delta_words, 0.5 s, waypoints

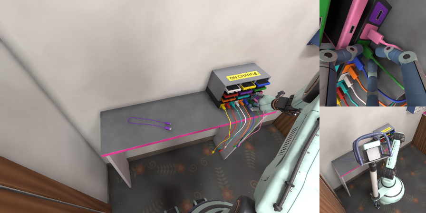R 559 653 571, -14 73 67, 19 69 -70, 23, tips 0 -28 147, 14 6 145, -13 7 145. Base. Head -15 50. Camera 1524, 0 77 64, 100 0 0

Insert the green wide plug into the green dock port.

R left 57 up 25 near 40 tipnear 3 ccw 15 tipright 8 close 1t500502503i499502501m500500501 B500500500
